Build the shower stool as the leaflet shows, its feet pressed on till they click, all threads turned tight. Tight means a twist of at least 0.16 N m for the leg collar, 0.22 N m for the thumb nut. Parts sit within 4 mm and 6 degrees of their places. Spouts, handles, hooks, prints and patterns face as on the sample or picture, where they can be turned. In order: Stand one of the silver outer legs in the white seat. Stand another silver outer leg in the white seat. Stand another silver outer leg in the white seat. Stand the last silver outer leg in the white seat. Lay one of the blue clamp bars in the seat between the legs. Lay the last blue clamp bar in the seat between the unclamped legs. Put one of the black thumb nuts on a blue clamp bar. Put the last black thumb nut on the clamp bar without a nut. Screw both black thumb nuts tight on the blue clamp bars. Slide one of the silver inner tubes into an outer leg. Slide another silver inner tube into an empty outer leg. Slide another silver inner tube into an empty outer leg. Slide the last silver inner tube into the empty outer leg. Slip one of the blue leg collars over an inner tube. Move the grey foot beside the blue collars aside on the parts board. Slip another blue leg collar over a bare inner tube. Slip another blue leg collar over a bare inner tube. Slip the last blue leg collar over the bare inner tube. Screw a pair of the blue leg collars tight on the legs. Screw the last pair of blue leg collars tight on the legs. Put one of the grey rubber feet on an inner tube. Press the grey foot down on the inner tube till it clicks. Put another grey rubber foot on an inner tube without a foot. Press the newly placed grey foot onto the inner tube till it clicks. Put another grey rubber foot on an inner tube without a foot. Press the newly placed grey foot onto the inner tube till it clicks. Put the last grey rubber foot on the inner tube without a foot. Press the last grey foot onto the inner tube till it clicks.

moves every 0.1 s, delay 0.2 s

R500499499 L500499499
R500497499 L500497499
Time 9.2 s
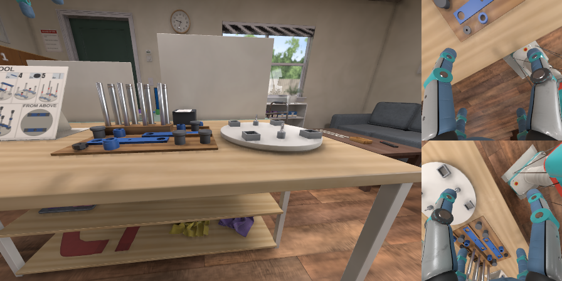C517 R539449319500600500407500464126t500427623i572500623m500572623r428500623e602415288 L424464312500600500593500536126t500573623i573500623m500427623r427500623e401424245 E479518

R501492499e501499505 L500492499e497500502
R501486498e502495507 L501485498e496496503
R501481498e502489506 L501480498e496491502
R501476498501500500500e501486505 L500476499e498487502
R501472499e499484505 L500472499e501485503
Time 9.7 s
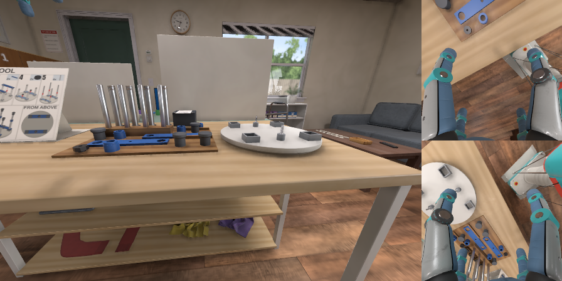C517 R539449319500600500407500464126t500427623i572500623m500572623r428500623e602416290 L424463312500600500593500536126t500573623i573500623m500427623r427500623e401426245 E479518

R500473500e499484504 L501473499e501484502
R500477499e499483503 L501477499e500484501
R500478499e500483502 L500479499e500484501
R500478499e500483502 L500478499e500484501
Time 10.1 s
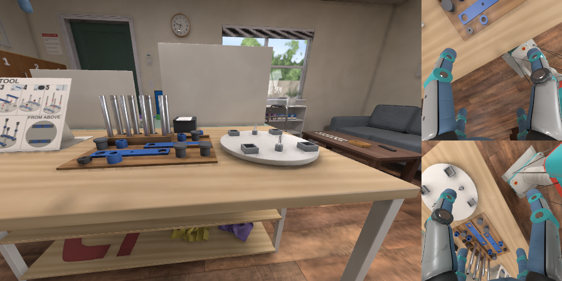C517 R539447319500600501407500464126t500427623i572500623m500572623r428500623e602419292 L424462312500600500593500536126t500573623i573500623m500427623r427500623e401429246 E479518

R500478499e499482503 L500477500e501483501
R500478499e500482502 L500478500e501482501
R500477499e500482502 L500478499e500482500
R501478499e500482503 L500477499e500482500
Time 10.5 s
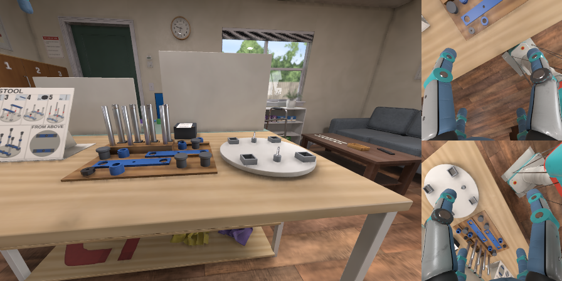C517 R538448319500600501407500464126t500427623i572500623m500572623r428500623e602420293 L424462312500600500593500536126t500573623i573500623m500427623r427500623e401431247 E479518

R501477500e500482503 L501477499e500482501
R500478500e500482503 L501478500e500482501
R500477499e499482503 L500477500e500482501
R500476499e499482503 L500477499e500482501
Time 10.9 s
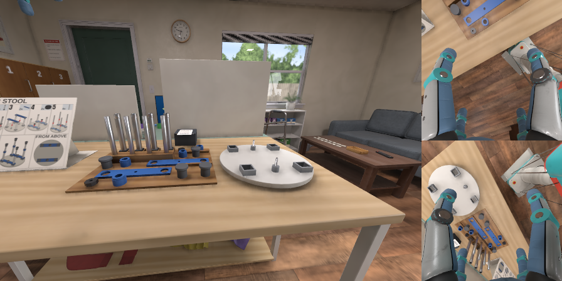C517 R538448319500600501407500464126t500427623i572500623m500572623r428500623e601422294 L424463312500600500593500536126t500573623i573500623m500427623r427500623e401433248 E479518

R501477499e499483504 L500477499e500482501
R501479499e500484505 L500479499e499483501
R500483499e501485505 L500483499e497485501
R500488500e500490505 L500488499e497490501
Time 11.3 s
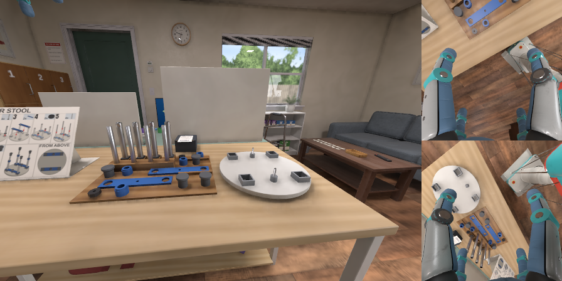C517 R538449319500600501407500464126t500427623i572500623m500572623r428500623e601424296 L424463313500600500593500536126t500573623i573500623m500427623r427500623e401434248 E479518

R500494500e500498505 Le498497502
Re499502503
L501498500
hold
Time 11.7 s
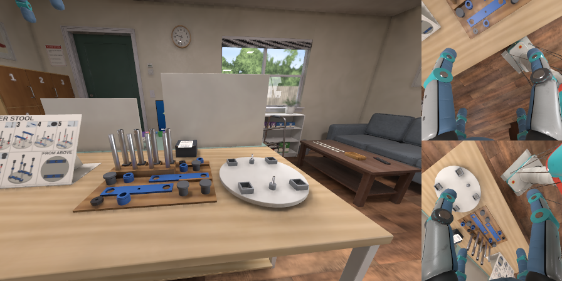C517 R538451319500600501407500464126t500427623i572500623m500572623r428500623e601428298 L424466313500600500593500536126t500573623i573500623m500427623r427500623e400437249 E479518

hold
E500501
E504514
E512541
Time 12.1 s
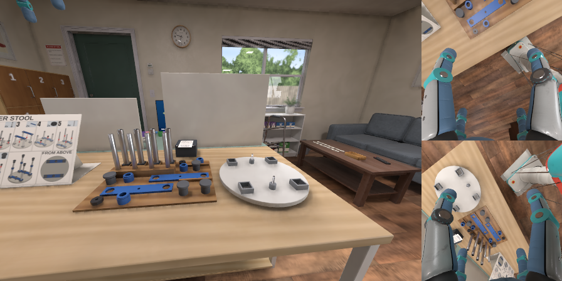C517 R538450319500600501407500464126t500427623i572500623m500572623r428500623e601427298 L424465313500600500593500536126t500573623i573500623m500427623r427500623e401437249 E479518

E521570
E526587
E524581
E516554
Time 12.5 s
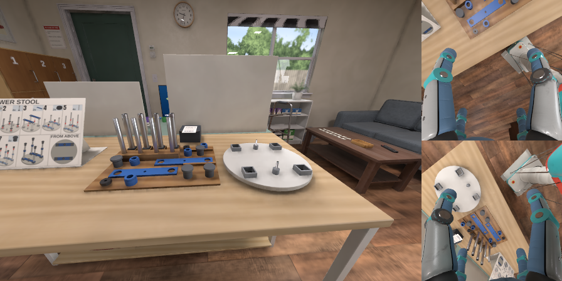C525 R542447318500600501405500468126t500427623i572500623m500572623r428500623e604424295 L427462316500600500595500532126t500573623i573500623m500427623r427500623e402434253 E481525

hold
hold
hold
hold
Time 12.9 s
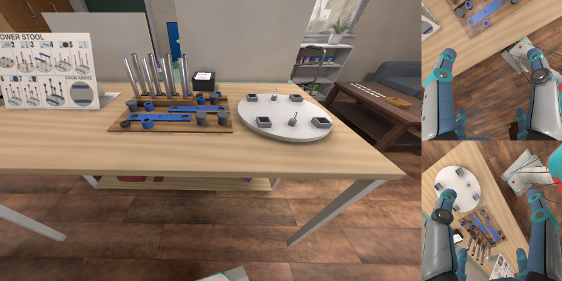C541 R549441317500600501403500476126t500427623i572500623m500572623r428500623e609418288 L435456324500600500597500524126t500573623i573500623m500427623r427500623e404428264 E486542

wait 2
R500497498 L500497499
R500493498e499501506 L500493499e499499502
R500485499e499499511 L501485498e499495504
R501481500e499492509 L501480499e499490504
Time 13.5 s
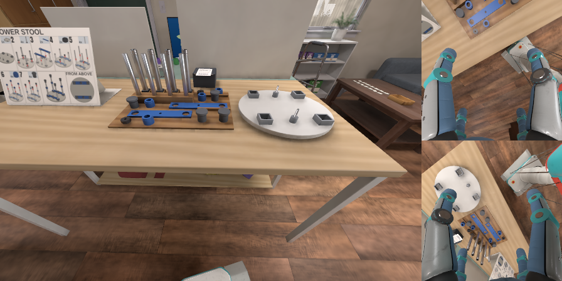C542 R550440316500600501403500476126t500427623i572500623m500572623r428500623e609418288 L435455324500600500597500524126t500573623i573500623m500427623r427500623e404427264 E486542

R501482499e500487504 L500482499e499490503
R501488498e500490501 L500489499e499495503
Re500496500 Le500501502
hold
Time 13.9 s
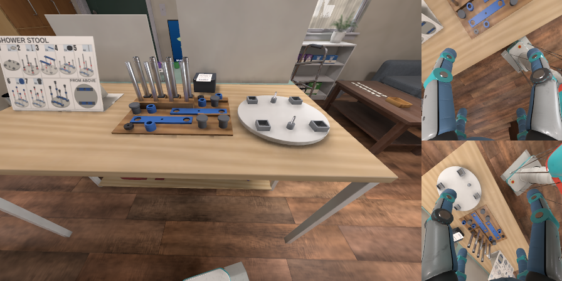C542 R550441317500600500403500476126t500427623i572500623m500572623r428500623e609422291 L435456324500600500597500524126t500573623i573500623m500427623r427500623e404431265 E486542

hold
hold
hold
B500500498
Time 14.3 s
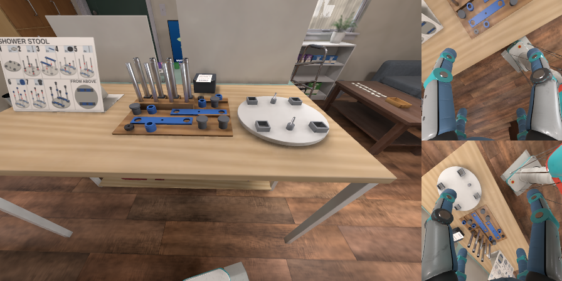C542 R550441317500600500403500476126t500427623i572500623m500572623r428500623e609421291 L435456324500600500597500524126t500573623i573500623m500427623r427500623e404432266 E486542

B500500492
B500500483
B500500473
B500499465
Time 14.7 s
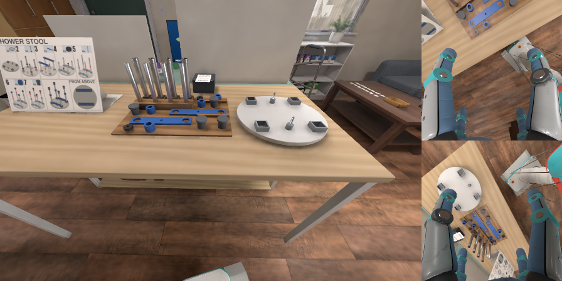C542 R550441317500600500403500476126t500427623i572500623m500572623r428500623e608421291 L435456324500600500597500524126t500573623i573500623m500427623r427500623e404432265 E486542

B500498458
R501499500 L501499500 B500496451
B500495444
L501499501 B500493438
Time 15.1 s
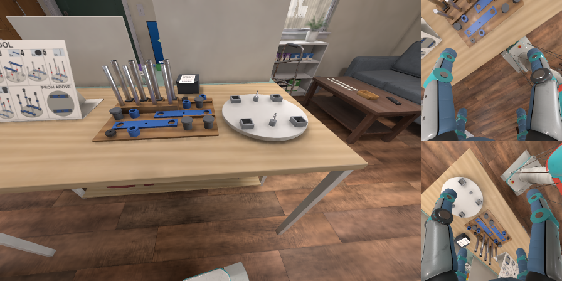C542 R550441316500600501403500476126t500427623i572500623m500572623r428500623e607421293 L435456324500600500597500524126t500573623i573500623m500427623r427500623e403432264 E486542

B500491434
B500489430
R501499500 B500486427
L501499500 B500484425
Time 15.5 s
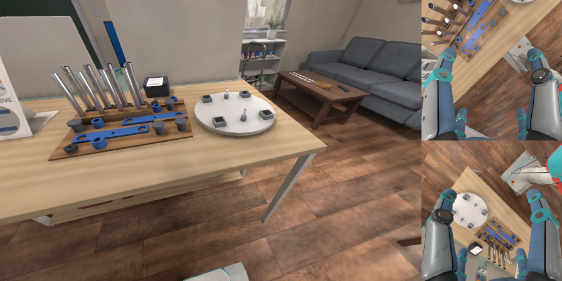C542 R550441316500600501403500476126t500427623i572500623m500572623r428500623e607422294 L435456325500600500597500524126t500573623i573500623m500427623r427500623e403432264 E486542

B500481424
B500479422
B501476420
B502473419
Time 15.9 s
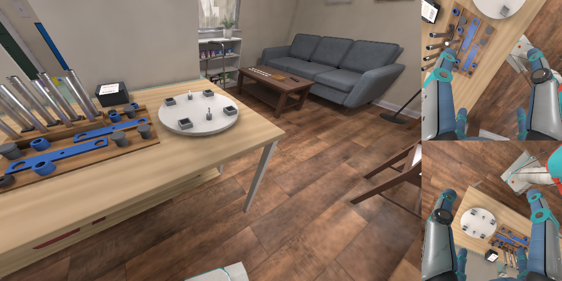C542 R550441316500600501403500476126t500427623i572500623m500572623r428500623e607422294 L436456325500600500597500524126t500573623i573500623m500427623r427500623e403432263 E486542

R501499500500501500500 B503471422
B504468428
B505465435
B506463444
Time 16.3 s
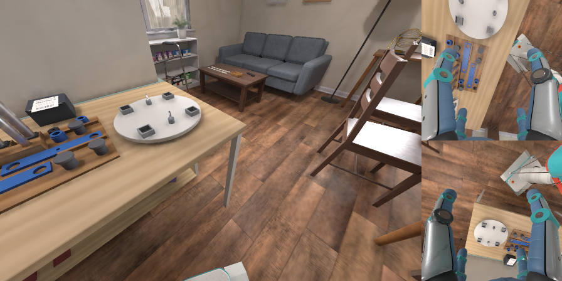C542 R550441316500600500403500477126t500427623i572500623m500572623r428500623e607422294 L436456325500600500597500524126t500573623i573500623m500427623r427500623e403432263 E486542

B506460456
R499499500 B505458463
B503456471
B503454478
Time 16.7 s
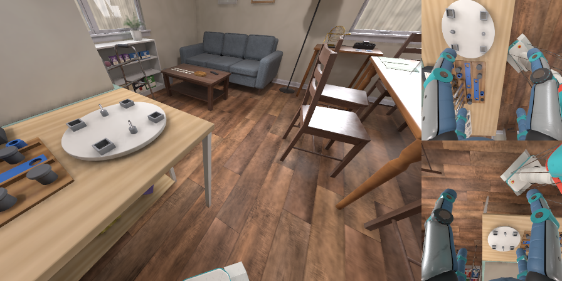C542 R550441316500600500403500477126t500427623i572500623m500572623r428500623e608422293 L436456325500600500597500524126t500573623i573500623m500427623r427500623e404432264 E486542

B502453474
L502498498500500500500 B502452484
R500500501 B501450495
R497498498500499500500 B501450496
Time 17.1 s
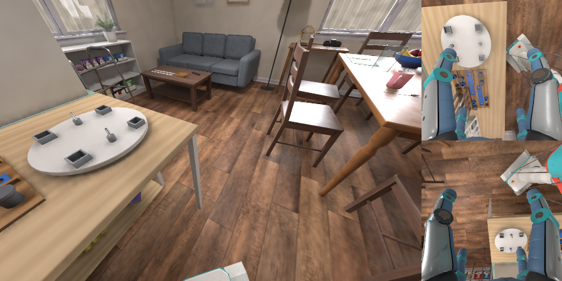C542 R550441317500600500403500477126t500427623i572500623m500572623r428500623e609421291 L436456325500600500597500524126t500573623i573500623m500427623r427500623e404432266 E486542

B504450501
B512450512
R501500503 L501500502 B524450533
B536451549
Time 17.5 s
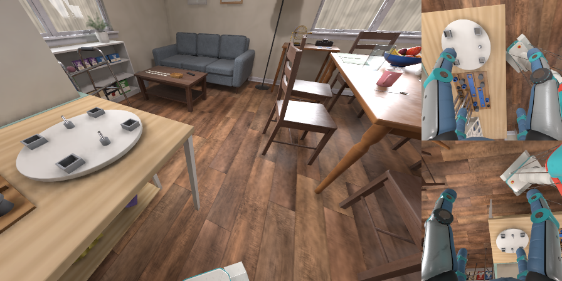C541 R550440316500600501403500476126t500427623i572500623m500572623r428500623e609422291 L436455324500600500597500524126t500573623i573500623m500427623r427500623e404432266 E486542

L495501503 B546453562
B553455571
R500499500 B558458575
L500499500500499500500 B562462578
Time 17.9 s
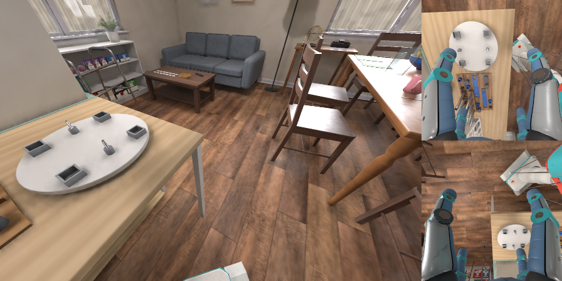C542 R550441317500600500403500476126t500427623i572500623m500572623r428500623e611422287 L435456324500600500597500524126t500573623i573500623m500427623r427500623e406432265 E486542

L498500501 B563465579
B562467578
B558470573
B551472566
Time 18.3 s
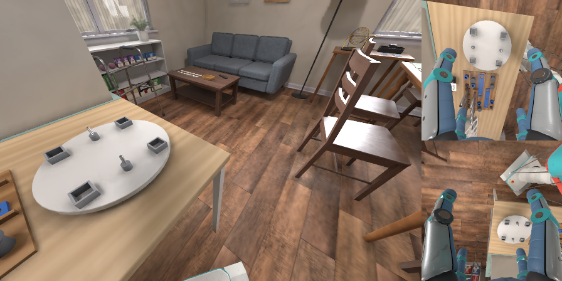C542 R549441317500600500403500476126t500427623i572500623m500572623r428500623e609421291 L435456324500600500597500525126t500573623i573500623m500427623r427500623e404432266 E486542

B542474558
B532476550
B521477541
hold
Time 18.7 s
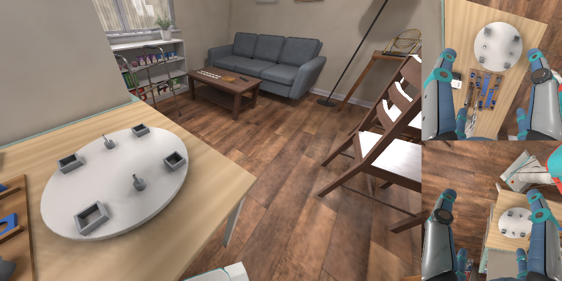C542 R549441317500600500403500476126t500427623i572500623m500572623r428500623e610421288 L435456324500600499597500525126t500573623i573500623m500427623r427500623e405432264 E486542

R501498495
L499498497
L502500500500501500500
R503500501
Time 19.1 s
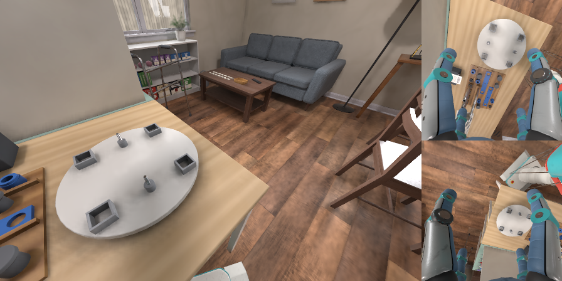C542 R549441316500600500403500476126t500427623i572500623m500572623r428500623e609421291 L435455324501600500597499525126t500573623i573500623m500427623r427500623e404432266 E486542

R501499500
L499498498
hold
hold
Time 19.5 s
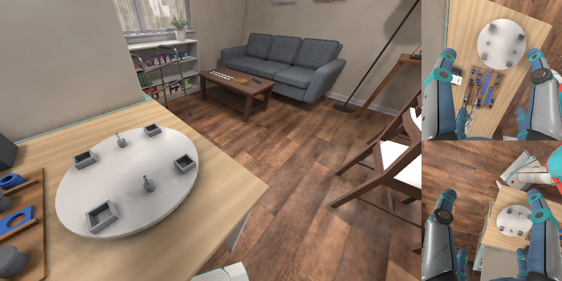C542 R550441317500600500403500476126t500427623i572500623m500572623r428500623e609422291 L435456324501600500597500524126t500573623i573500623m500427623r427500623e404432266 E486542

hold
B500500500 E505500
E525497
E557493
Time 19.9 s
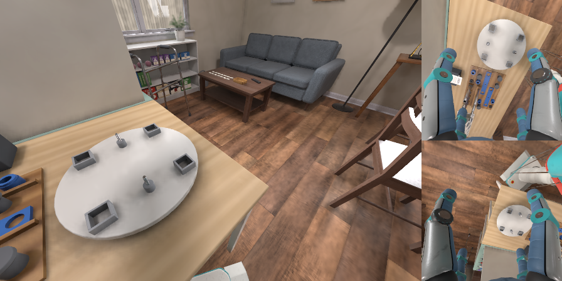C542 R550441317500600500403500476126t500427623i572500623m500572623r428500623e609421291 L435456324500600500597500524126t500573623i573500623m500427623r427500623e404432266 E486542

R500499500 L499498499 E590488
L498500501 E615485
R499499500 E625484
R499498498 L499498497 E619484
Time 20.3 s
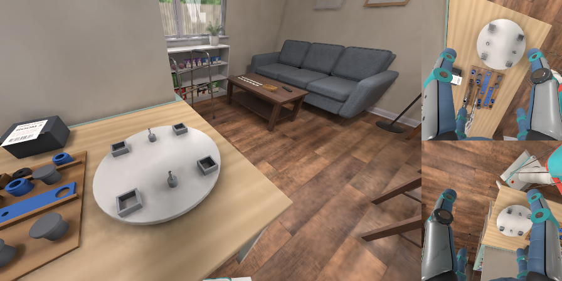C540 R570442302500600500400500501126t500427623i572500623m500572623r428500623e621422262 L461456338500600500600500499126t500573623i573500623m500427623r427500623e416432289 E500540

E596487
E561492
L500499500
hold
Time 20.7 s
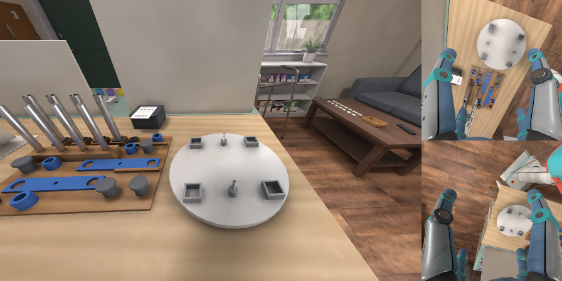C536 R596443261500600500412500547126t500427623i572500623m500572623r428500623e623424203 L516458343500600500588500453126t500573623i573500623m500427623r427500623e454434321 E528536

hold
R499498497 L500498498
hold
R500499499
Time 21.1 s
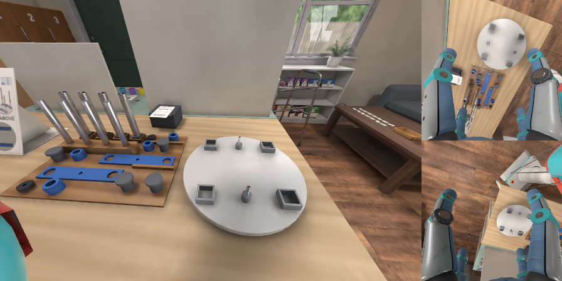C536 R598443255500600500415500553126t500427623i572500623m500572623r428500623e621424195 L524458342500600500585500447126t500573623i573500623m500427623r427500623e461434324 E532536

R500500499t500503500i497500500m500497500r503500500 L499500499t500497500i496500500m500503500r504500500
R501504495500497500500t500512500i489500500m500489500r511500500e501500493 L493504500t500488500i488500500m500512500r512500500e491500503
R503510491500493500500i488500500m500488500r512500500e502500486 L485509503t500488500i488500500m500512500r512500500e479499505
R506518487500489500500t500510499i489500499m500489499r511500499e503502478 L473516506t500490500i489500500m500511500r511500500e465497507
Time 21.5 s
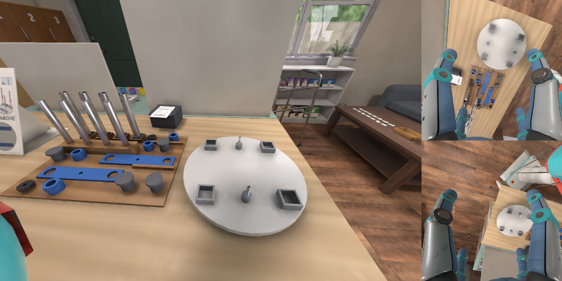C536 R599443254500600500415500553126t500429623i570500624m500570624r430500624e621424194 L524458342500600500585500447126t500571623i570500623m500429623r430500623e460434324 E532536

R508526484500485500500t500507499i490500499m500490499r510500499e506507474 L464522508t500493500i489500500m500511500r511500500e455496506
R509530481500483500500t500506500i489500500m500489500r511500500 L458527509t500495500i489500500m500511500r511500500e451502506
R510531480500482500500t500505500i488500500m500488500r512500500 L457528510501501500500t500495500i489500500m500511500r511500500
R510531480500482500500t500505500i488500500m500488500r512500500 L457529510t500494500i489500500m500511500r511500500
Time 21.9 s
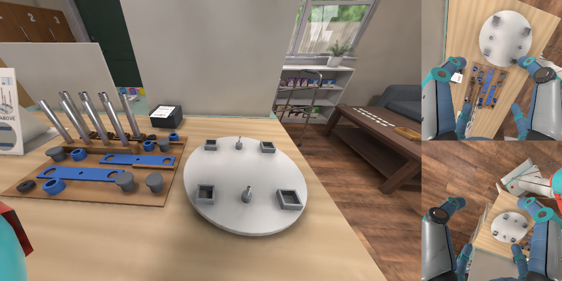C536 R602453249500600500407500536099t500443623i555500623m500555623r445500623e623425186 L512467345500600499585500447099t500557624i555500624m500445624r445500624e447433326 E532536

R510531481500482500500t500507500i488500500m500488500r512500500 L457529510t500493500i489500500m500511500r511500500
R510532480500481500500t500508500i488500500m500488500r512500500 L456529510t500492500i488500500m500511500r512500500
R510532480500481500500t500509500i488500500m500488500r512500500 L456529510t500491500i488500500m500512500r512500500
R511531480500482500500t500509500i490500500m500490500r510500500 L457529510t500491500i489500500m500511500r511500500
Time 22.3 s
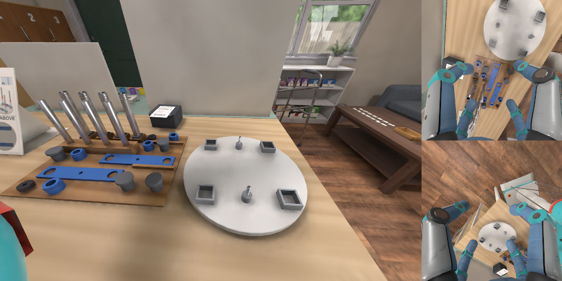C536 R607469240500600500400500506075t500452623i540500623m500540623r460500623e626434172 L491482350500600500584500446076t500548624i541500624m500459624r459500624e422440328 E532536

R511531481500482500500t500512500i495500500m500495500r505500500 L457529511t500489500i494500500m500506500r506500500
R510532481500482500500t500512500i496500500m500496500r504500500 L456529511t500488500i496500500m500505500r504500500
R510532480500482499500t500503500i495500499m500495499r505500499 L456529510t500496499i492500498m500508498r508500498
R510530481500482499500t500514496i476500491m500476491r524500491 L456529510500501501500t500484495i476500490m500525490r524500490
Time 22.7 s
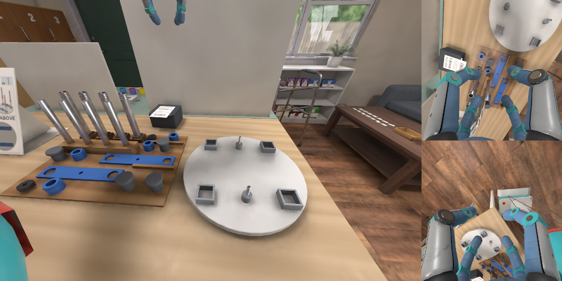C536 R611481233500600500402500482055t500463623i531500623m500531623r469500623e626439163 L475493354500600500584500446056t500538624i531500624m500468624r469500624e410444326 E532536

R509527483500483500500t500503500i498500500m500498500r502500500 L457529510t500495499i495500499m500505499r505500499
R507522486500487500500t500515496i485500494m500485494r515500494 L457529511t500499501i507500502m500493502r493500502
R505515490500491500500t500497502i512500504m500512504r488500504 L457529511t500504502
R503507495500495500500 L456529510
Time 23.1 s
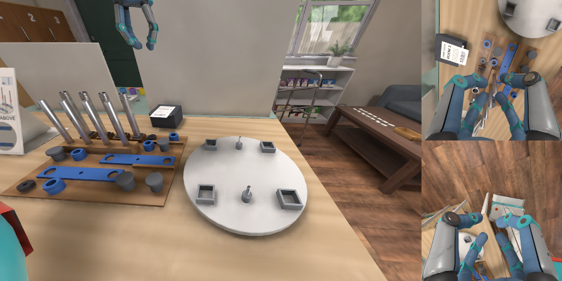C536 R616494225500600500409500458034t500472622i520500620m500520620r480500620e624442153 L456507359500600500584500446031t500526621i518500620m500482620r482500620e397449320 E532536

L457529510
L459528510
Ri502500500m500502500 L461526509500501500500
L469520507
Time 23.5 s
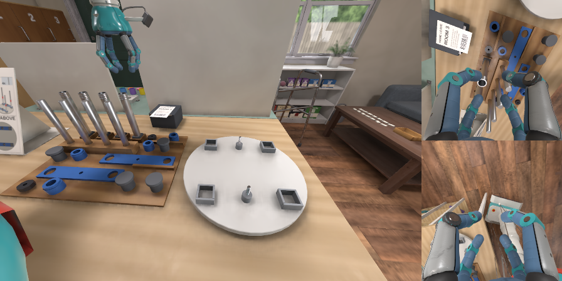C536 R617497223500600500412500452044t500470623i528500623m500528623r472500623e623443150 L437520363500600500584500446045t500530623i529500623m500471623r471500623e388451314 E532536

L479513505
R500499499 L489506502
L496501500
hold
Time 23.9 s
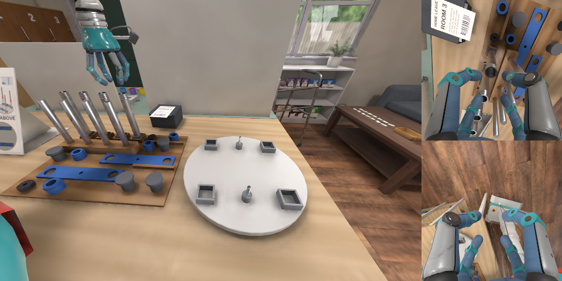C536 R617497223500600500412500452046t500470623i530500623m500530623r470500623e623443151 L425528366500600500584500445046t500530623i529500623m500470623r471500623e384453311 E532536

hold
L500499500
hold
hold
